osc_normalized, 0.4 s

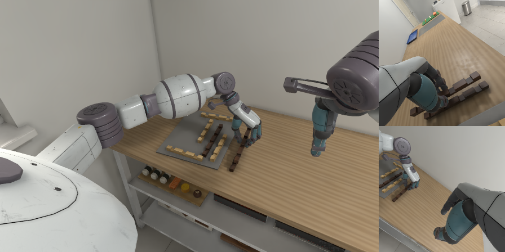R 631 -252 334, 0 0 -100, 100 0 0, 23, tips 21 28 153, 22 88 155, 9 54 92. L 883 -34 68, 0 3 -100, -1 100 3, 11, tips 22 -41 153, 34 -73 155, 9 -73 154. Base. Camera 129 -189 710, 71 37 -60, 43 -90 -6

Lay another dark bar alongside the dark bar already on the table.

[0.000, 0.000, 0.000, 0.000, 0.000, 0.000, 0.61, 0.000, 0.000, 0.000, 0.000, 0.000, 0.000, 0.000, 0.000, 0.000, -0.037, -0.227, -0.211, 0.004, -0.011, -0.012, 1.00, 0.000, 0.000, 0.000, 0.000, 0.000, 0.000, 0.000, 0.000, 0.000, 0.000, 0.000, 0.000]
